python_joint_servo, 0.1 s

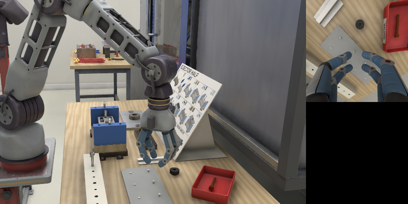R joints 40 23 102 0 55 1, 720 -343 943, 1 0 -100, 75 -66 1, 24, tips 19 -20 146, 18 20 146, -18 19 147, -18 -19 147. Torso joints 322. Base. Camera 504 -1166 1353, 23 93 -28, 97 -23 2
arm.servo_j([0.696, 0.401, 1.780, 0.000, 0.952, 0.022])
arm.gripper.move(0.024)
arm.move_thumb(0.019, -0.020, 0.146)
arm.move_index(0.018, 0.020, 0.146)
arm.move_middle(-0.018, 0.019, 0.147)
arm.move_ring(-0.018, -0.019, 0.147)
torso.move(0.322)
base.move(0.000, 0.000, 0.000)

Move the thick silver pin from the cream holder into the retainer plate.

arm.servo_j([0.721, 0.285, 1.938, -0.006, 0.923, 0.044])
arm.gripper.move(0.023)
arm.move_middle(-0.018, 0.020, 0.147)
arm.move_ring(-0.018, -0.020, 0.147)
